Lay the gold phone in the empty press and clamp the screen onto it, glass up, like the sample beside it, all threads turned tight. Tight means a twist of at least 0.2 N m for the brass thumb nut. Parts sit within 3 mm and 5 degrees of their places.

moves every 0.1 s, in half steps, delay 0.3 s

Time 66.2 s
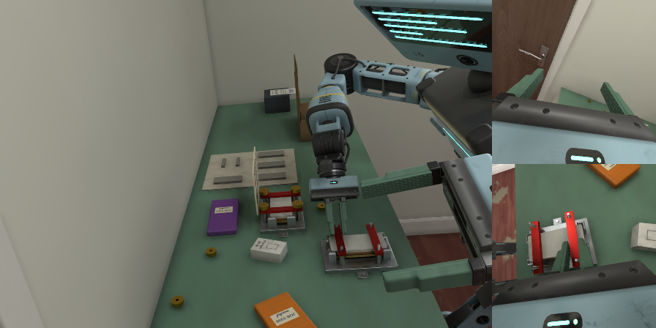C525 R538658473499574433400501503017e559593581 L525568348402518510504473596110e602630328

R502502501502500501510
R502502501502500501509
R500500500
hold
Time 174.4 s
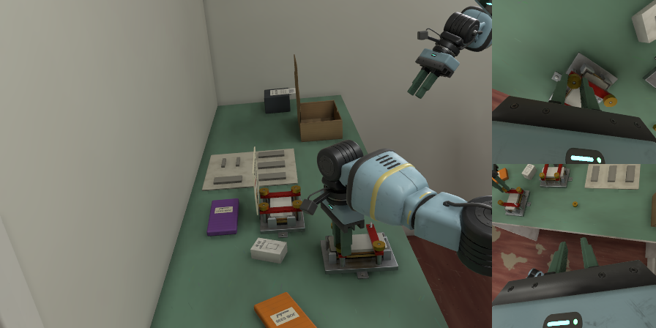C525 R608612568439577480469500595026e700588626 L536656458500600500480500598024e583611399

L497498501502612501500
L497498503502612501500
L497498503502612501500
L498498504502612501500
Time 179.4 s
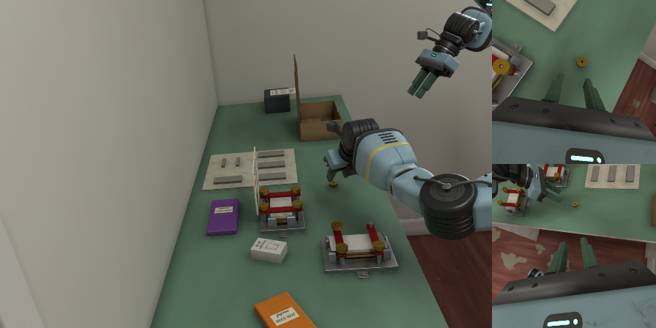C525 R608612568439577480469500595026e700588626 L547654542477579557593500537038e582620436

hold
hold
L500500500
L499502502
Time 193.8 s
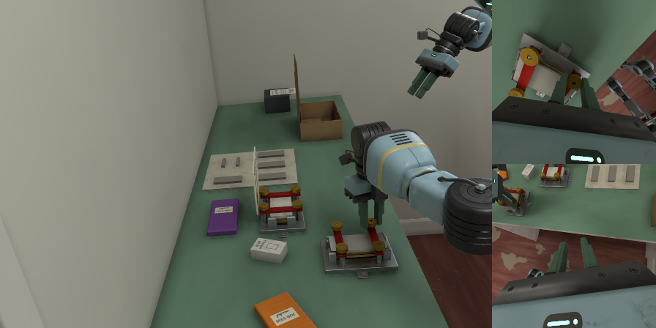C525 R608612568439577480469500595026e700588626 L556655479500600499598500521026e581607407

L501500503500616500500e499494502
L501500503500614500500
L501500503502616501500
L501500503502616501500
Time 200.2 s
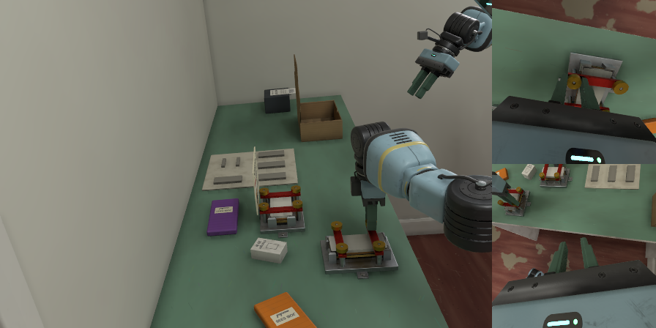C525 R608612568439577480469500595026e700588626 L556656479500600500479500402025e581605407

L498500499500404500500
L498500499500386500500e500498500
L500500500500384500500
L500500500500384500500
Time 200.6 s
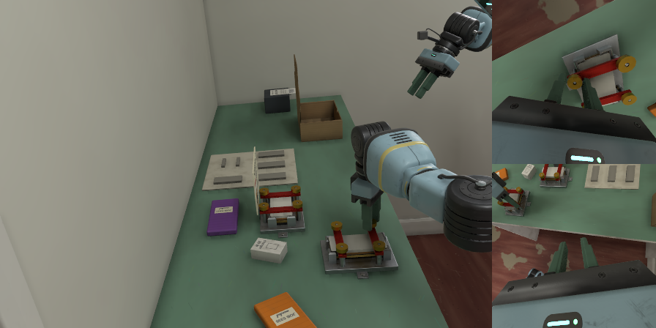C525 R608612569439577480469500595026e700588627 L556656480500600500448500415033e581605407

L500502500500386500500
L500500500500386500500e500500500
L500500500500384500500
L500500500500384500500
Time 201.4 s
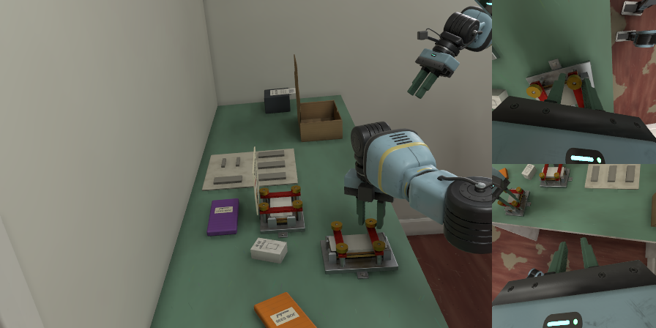C525 R608612568439577480469500595026e700588626 L556656480500600499591500459033e581606407

L500500500500386500500
L500500500500384500500e499500502
L500500500500384500500
L500500500500384500500
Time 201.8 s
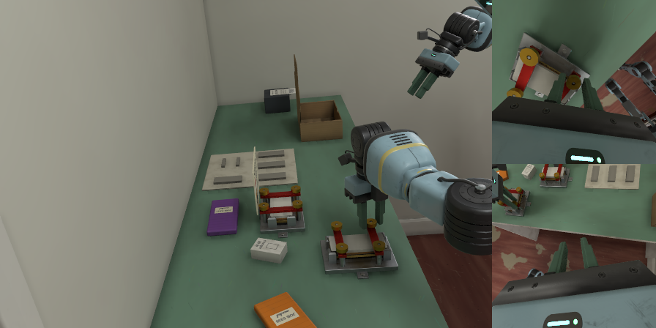C525 R608612568439577480469500595026e700588626 L556656480500600500591500542033e581607407

L500500500500386500500
L500500500500386500500e499500502
L500500500500386500500
L500500500500384500500
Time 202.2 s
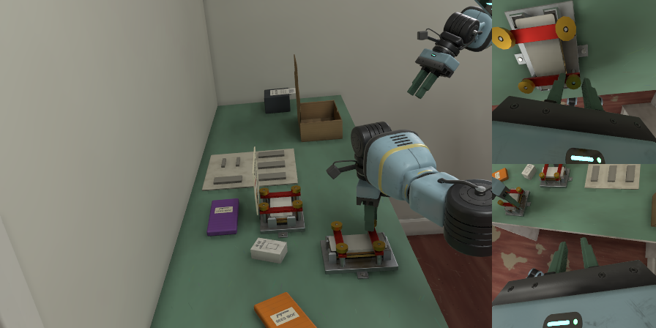C525 R608612568439577480469500595026e700588626 L556656480500600500527500596033e581608407

L500500500501384498500
L500500500501384498500
L500500500498386499500e500498500
L500500500498408499500
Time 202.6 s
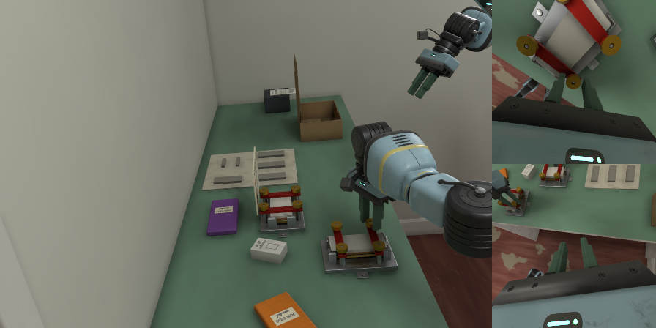C525 R608612568439577480469500595026e700588626 L556656480499600500445500584033e581608407

L500500500500450500500
hold
hold
hold
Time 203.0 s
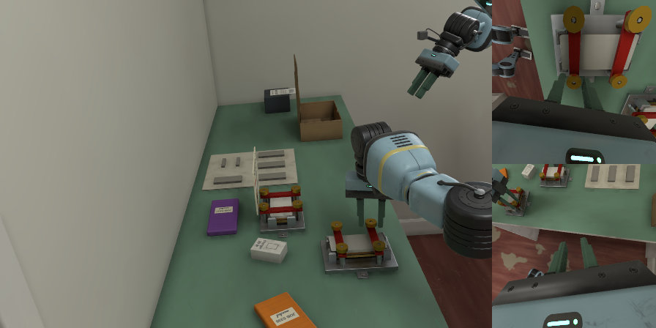C525 R608612568439577480469500595026e700588626 L556656480500600500402500519033e581609407

L500500500500550500488
L500500500500598500500
L500500500500614500500
L500500500500616500500
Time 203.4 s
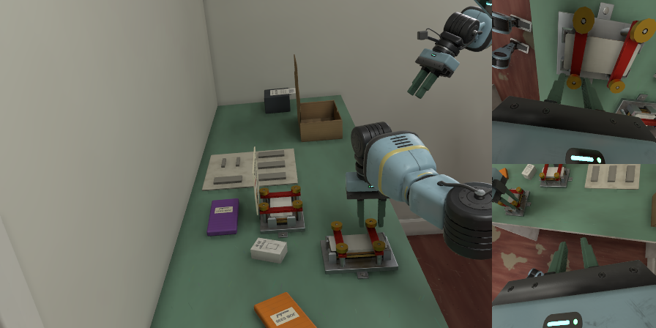C525 R608612568439577480469500595026e700588626 L556656480500600500401500513033e581609407

L500500500500616500500
L500500500500618500500
L499500502502618501500e500488496
L499500502502616501500
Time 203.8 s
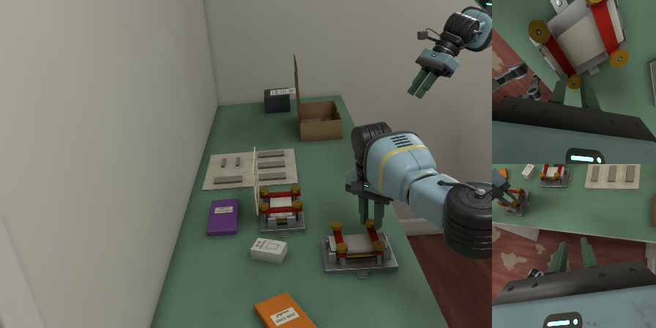C525 R608612568439577480469500595026e700588626 L556656480500600500439500579026e581609407

L499500502502618501500
L499500502500618500500
L499500502502618501500
L499500502502616501500
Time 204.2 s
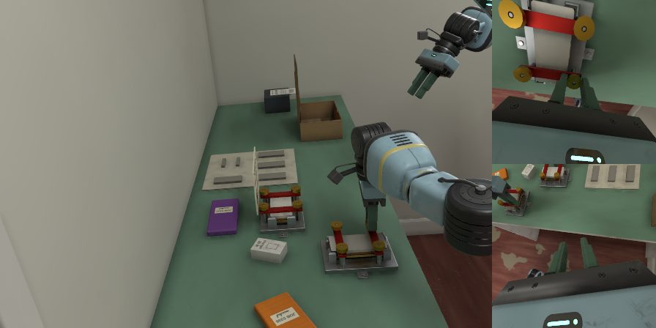C525 R608612568439577480469500595026e700589626 L556656479500600500521500598026e581607407

L499500502502618501500
L499500502502618501500
L499500502502616501500
L501500503500616500500
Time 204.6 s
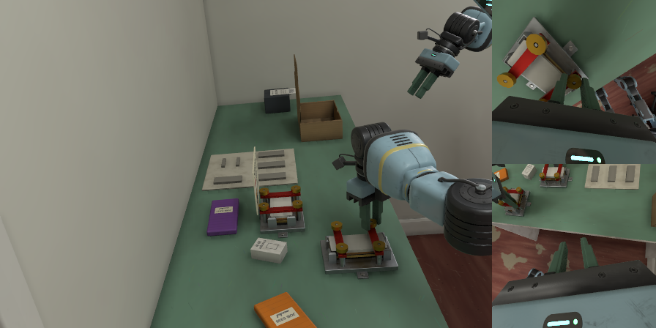C525 R608612568439577480469500595026e700589626 L556656479500600500588500547026e581607407

L501500503500618500500e499492502
L501500503500618500500
L501500503502618501500
L501500503502618501500
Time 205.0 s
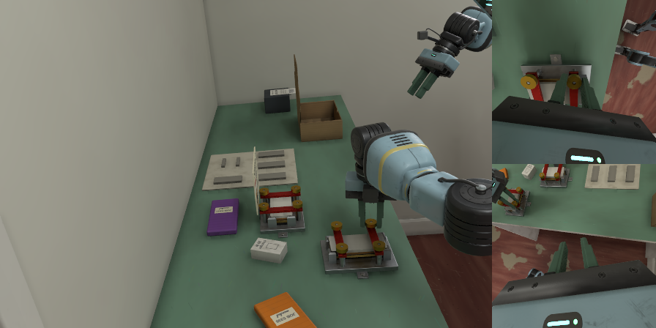C525 R608612568439577480469500595026e700589626 L556656479500600500593500464026e581607407

L501500503500618500500
L501500503500618500500
L501500503500618500500
L502500501500618500500
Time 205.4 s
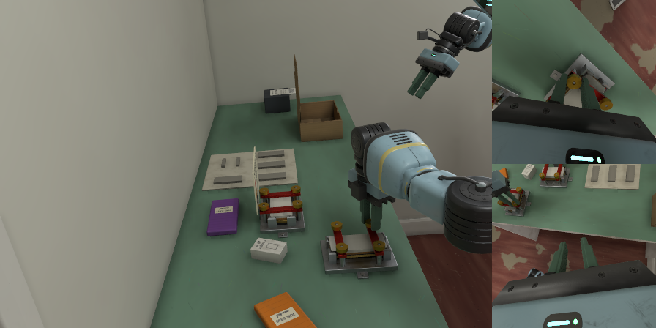C525 R608612568439577480469500595026e700589626 L556656479500600500532500405026e581606407

L502500501500618500500e500494500
L502500501500600500510
L502500501500520500506
L500500500500432500500
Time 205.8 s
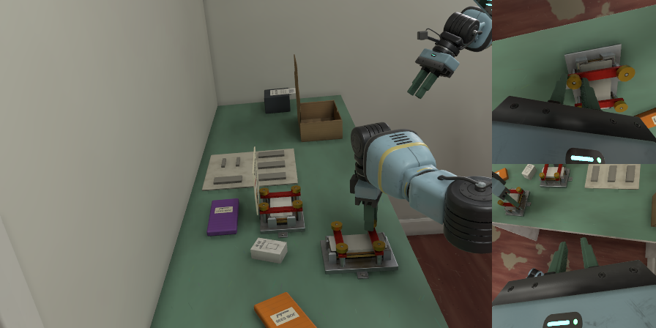C525 R608612568439577480469500595026e700589626 L556656479500600500448500415026e581606407

L498498499500390500500
L498500499500380500500e500498500
L500500500500380500500
L500500500500380500500
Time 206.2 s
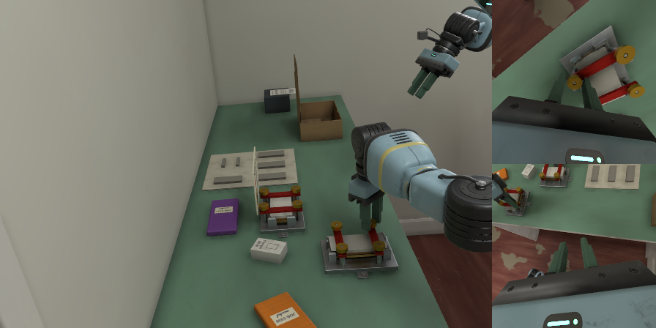C525 R608612568439577480469500595026e700588626 L556656480500600500434500425032e581605407

L500500500501382498500
L500500500501382498500
L500500500500382500500e499500502
L500500500500382500500
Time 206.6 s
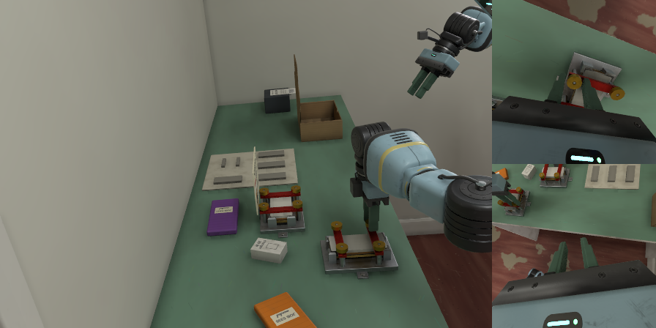C525 R608612568439577480469500595026e700588626 L556656480500600500517500401032e581606407

L502500501500380500500
L500500500500380500500
L500500500500380500500e500498500
L500500500500382500500
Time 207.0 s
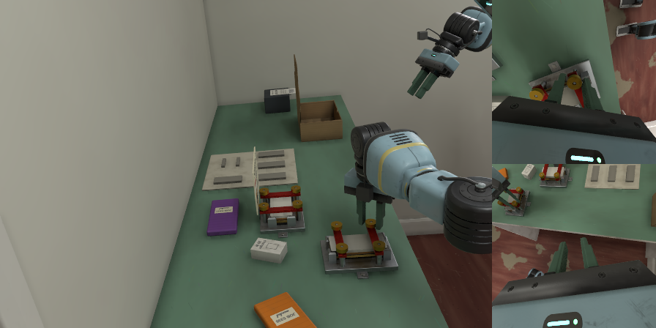C525 R608612568439577480469500595026e700588626 L556656480500600500587500450032e581606407

L500500500500382500500
L500500500501380498500
L500500500500380500500
L500500500500380500500e499500502
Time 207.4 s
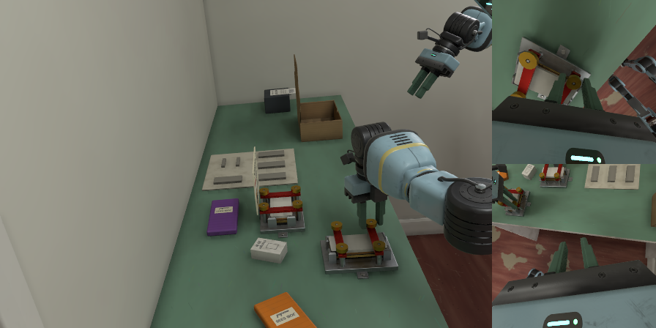C525 R608612568439577480469500595026e700588626 L556656480500600500593500536032e581606407

L500500500500382500500
L500500500500382500500
L500500500501380498500
L500500500501380498500e500500500
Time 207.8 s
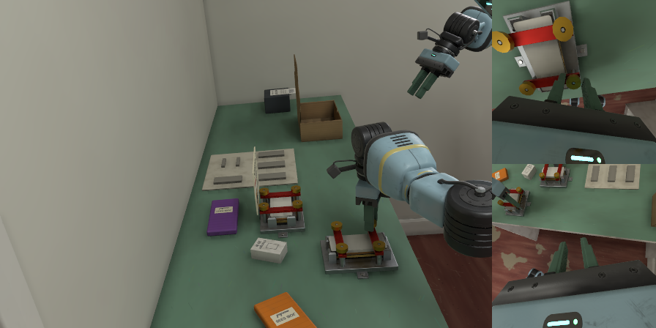C525 R608612568439577480469500595026e700588626 L556656480500600500531500595032e581608407

L500502500498382499500
L500500500498382499500
L500500500500380500500
L500500500500388500500
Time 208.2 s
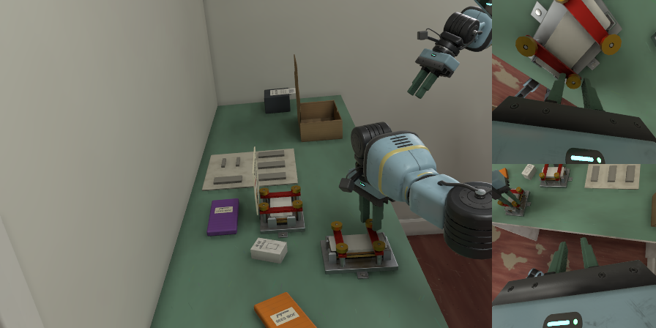C525 R608612568439577480469500595026e700588626 L556656480500600500446500584032e581608407

L500500500500430500500
L500500500500474500500
hold
hold
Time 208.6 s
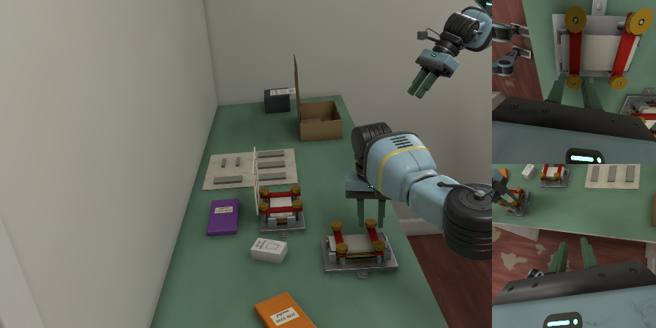C525 R608612568439577480469500595026e700588626 L556656480500600500401500514032e581609407

L500500500500548500482
L500500500500594500500e500488496
L500500500500610500500
L500500500500612500500
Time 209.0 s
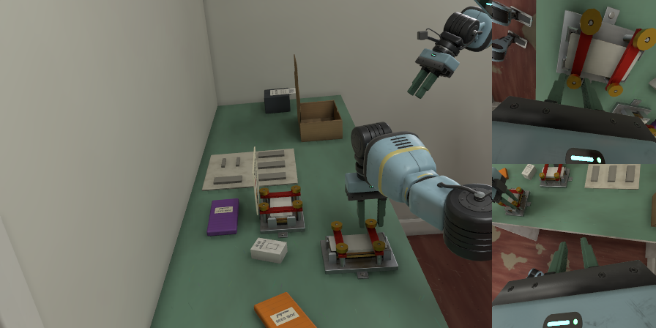C525 R608612568439577480469500595026e700588626 L556656480500600500400500506031e581610407

L500500500500612500500
L500500500500612500500
L500500500500612500500
L499500502500612500500
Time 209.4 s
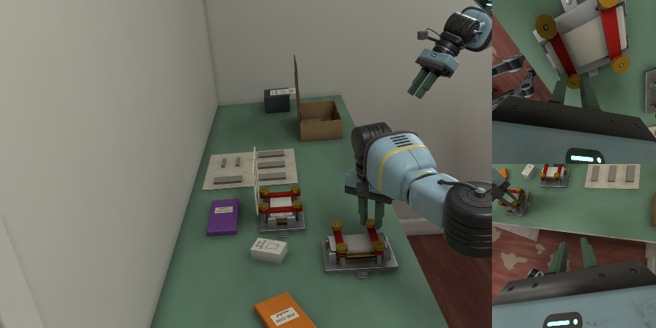C525 R608612568439577480469500595026e700589626 L556656480500600500429500570026e581608407

L499500502500612500500
L499500502502612501500
L499500502502614501500
L499500502502612501500e499492502
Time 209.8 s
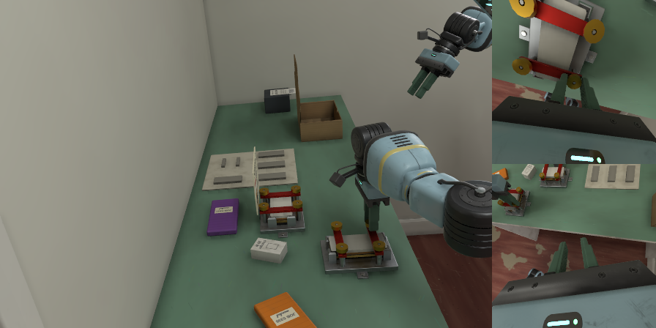C525 R608612568439577480469500595026e700589626 L556656479500600500514500599026e581608407

L499500502502612501500
L499498502502614501500
L499498502500612500500
L499498502500612500500
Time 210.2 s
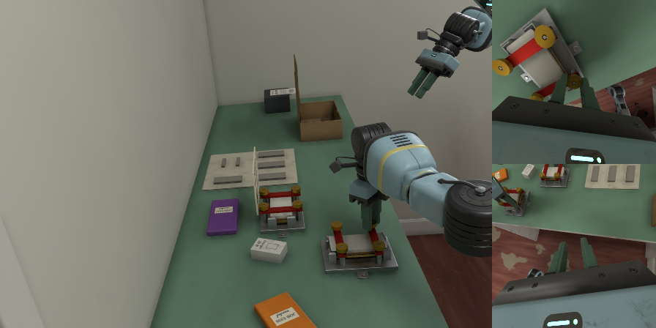C525 R608612568439577480469500595026e700588626 L556656479500600499576500565026e581607407

L501498503502614501500
L501498503502614501500
L501498503500612500500
L501498503500610500500
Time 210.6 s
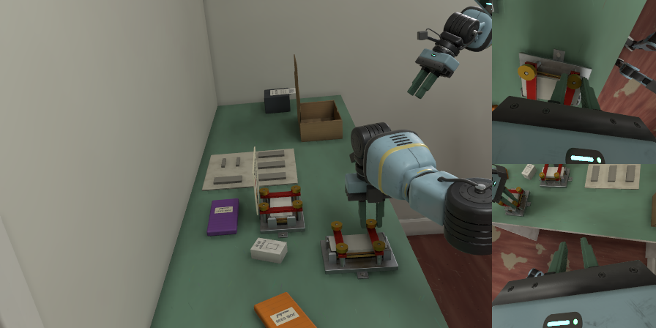C525 R608612568439577480469500595026e700588626 L556656479500600499599500487026e581607407

L501498503500594500500e499494502
L501498503500576500500
L501498503500568500500
L501498503500566500500
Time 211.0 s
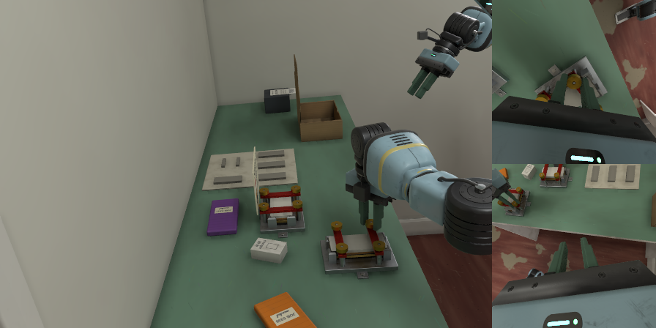C525 R608612568439577480469500595026e700588626 L556656479500600499550500413026e581606407

L501498503500564500500
L502498501500564500500
L502498501500566500500
L499498502500564500500
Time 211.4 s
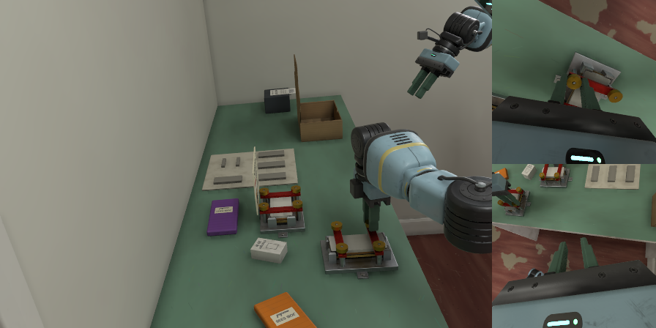C525 R608612568439577480469500595026e700588626 L556656479500600499507499400026e581606407

L499498502501548498500
L499498502500530500500
L500500500500492500500
hold
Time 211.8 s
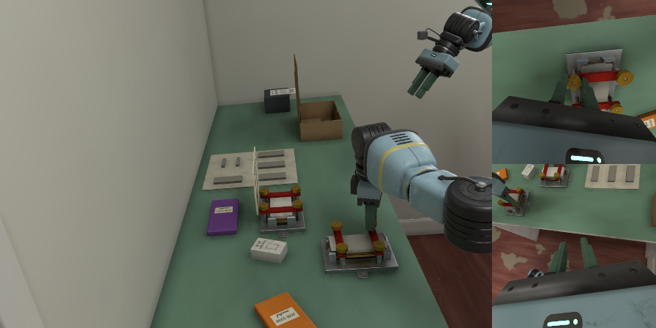C525 R608612568439577480469500595026e700588626 L556656479500600499460499408025e581606407

hold
hold
hold
L500500500500518500500
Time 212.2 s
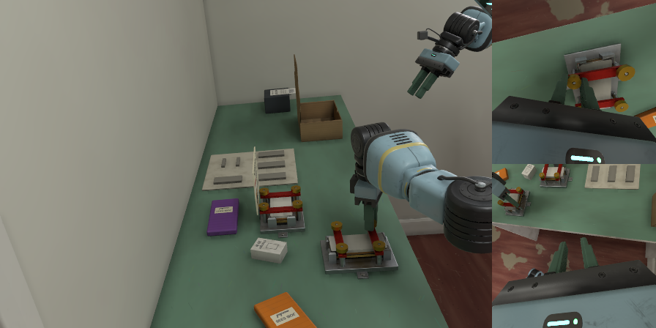C525 R608612568439577480469500595026e700588626 L556656479500600499456499410024e581606407

L500500500500536500500
L500500500500530500500
hold
hold
L500500500500502500510
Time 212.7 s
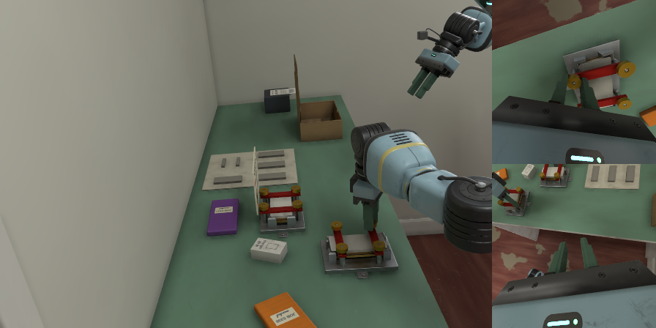C525 R608612568439577480469500595026e700588626 L556656479500600499446499416024e581606407

hold
hold
L500500500500502500500
hold
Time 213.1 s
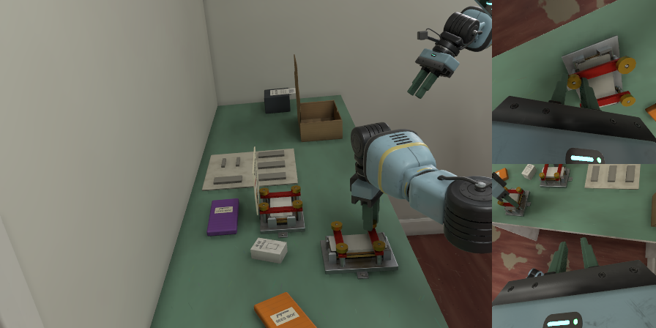C525 R608612568439577480469500595026e700588626 L556656479500600499442500418030e581606407

hold
L500478500
L500452500501500503536
L498428499503500512500
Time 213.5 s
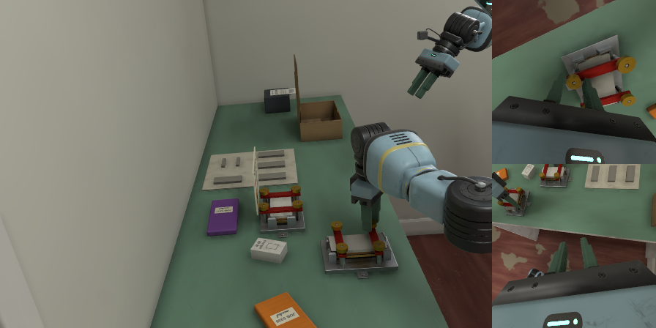C525 R608612568439577480469500595026e700588626 L556656479500600499441500419034e581606407

L495416496507500525500
L496402485510500537500
L499396473514500543500
L502400455514500548500
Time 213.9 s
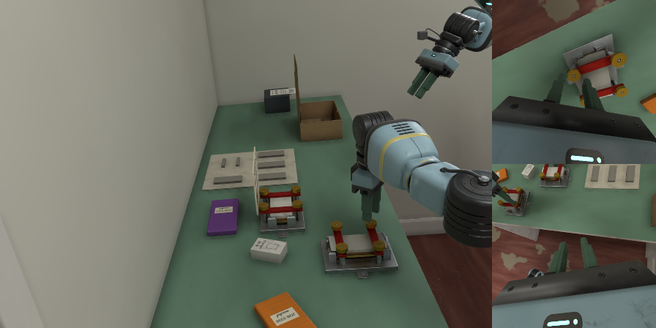C525 R608612569439577480469500595026e700588626 L556647479496600501441498419034e581602406

L507412438514500548500
L513436425513500545500e550486400
L515460419512500538500e559498399
L514484432508500527500e553508418
